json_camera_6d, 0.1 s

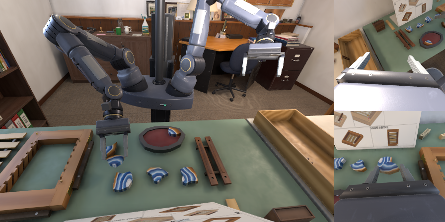R -175 148 530, 15 93 -33, -98 9 -19, 59. L 372 -152 624, -24 95 -20, -89 -14 43, 110. Base. Camera 1308, 4 -81 -59
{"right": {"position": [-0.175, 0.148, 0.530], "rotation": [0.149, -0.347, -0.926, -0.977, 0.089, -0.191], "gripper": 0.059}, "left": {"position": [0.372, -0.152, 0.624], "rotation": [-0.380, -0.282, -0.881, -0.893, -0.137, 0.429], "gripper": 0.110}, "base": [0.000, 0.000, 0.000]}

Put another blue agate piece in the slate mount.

{"right": {"position": [-0.168, 0.143, 0.537], "rotation": [0.243, -0.360, -0.901, -0.927, 0.189, -0.325], "gripper": 0.049}, "left": {"position": [0.372, -0.152, 0.624], "rotation": [-0.380, -0.283, -0.881, -0.893, -0.136, 0.429], "gripper": 0.110}, "base": [0.000, 0.000, 0.000]}
